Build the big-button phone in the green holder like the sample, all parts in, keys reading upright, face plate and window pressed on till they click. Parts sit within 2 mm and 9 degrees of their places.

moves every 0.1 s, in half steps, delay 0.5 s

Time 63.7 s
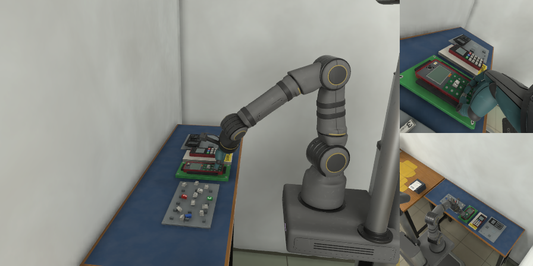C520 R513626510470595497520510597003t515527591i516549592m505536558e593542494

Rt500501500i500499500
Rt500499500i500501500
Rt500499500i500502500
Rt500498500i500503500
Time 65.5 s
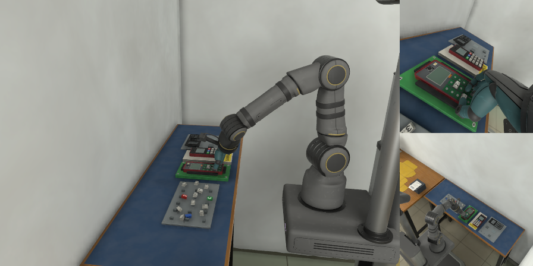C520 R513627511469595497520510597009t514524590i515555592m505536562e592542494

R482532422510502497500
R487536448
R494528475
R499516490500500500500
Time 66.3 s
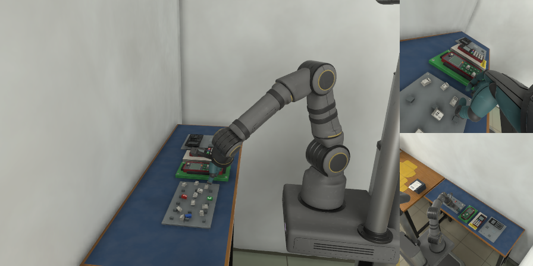C520 R508627489473596506522500597010t514523590i515556592m505536562e580545488

hold
R498498504
hold
hold
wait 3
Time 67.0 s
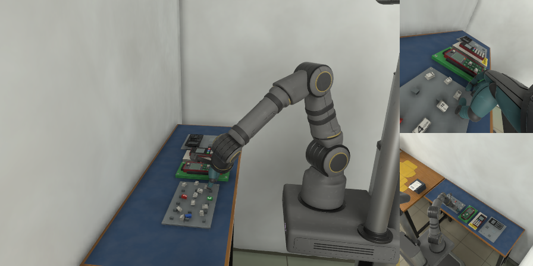C520 R508629487473596506522500597010t514523590i515556592m505536562e579545487

hold
R494502503
R487506505500502498500
R483508504
R485508505
R490506503
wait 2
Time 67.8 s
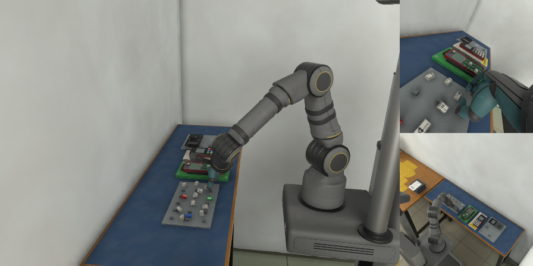C520 R508629487473596506522500597010t514523590i515556592m505536562e579545487

hold
Rt500502500i500497500
Rt500505500i500495500
Ri500495500
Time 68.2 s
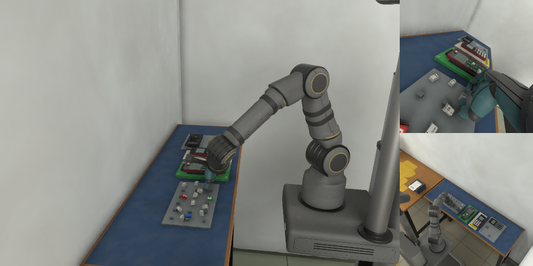C520 R505630488474596507523500597010t514523590i515556592m505536562e576546487

Ri500495500
Ri500495500
Ri501495500
Rt500499499i500498498
Rm500500498
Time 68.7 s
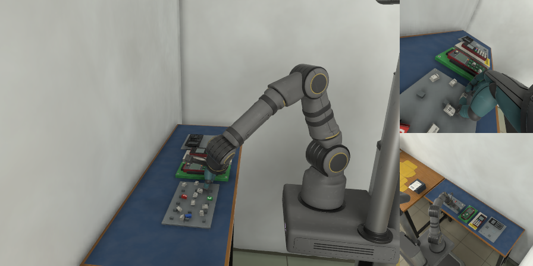C520 R505631488474596506523500597006t514526590i515553592m505536562e576547486

Rt501503499i501497499
Rm500500497
Ri500497500
Rm500500498
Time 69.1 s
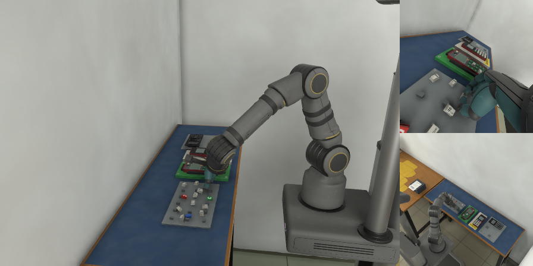C520 R505631488474596506523500597003t514527591i515549593m505536562e576547486

hold
hold
R501490506496490502500
R503480512490478501500
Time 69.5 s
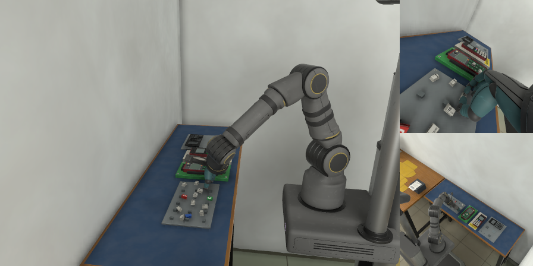C520 R505631488474596506523500597003t515526591i516548592m505536559e576547487

R504472520480452502500
R506472525470428501500
R505476527462410498500
R505478529458400494500
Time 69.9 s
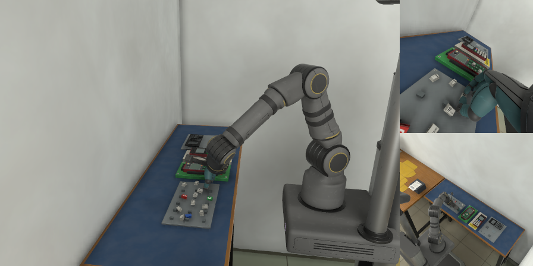C520 R505631488474596506523500597004t515526591i515548592m505536558e576547486

R501480530463398490500
R499480530469396489500
R499482532473396487500
R499486532479390486500
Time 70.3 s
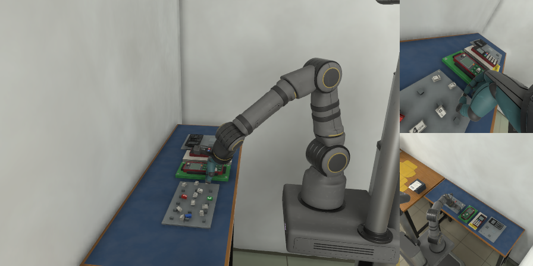C520 R506627490474596487494512599003t515526591i515549592m505536558e586543491

R501488534483384486500
R503492532491376493500
R505494533494374499500
R507498531497374510500
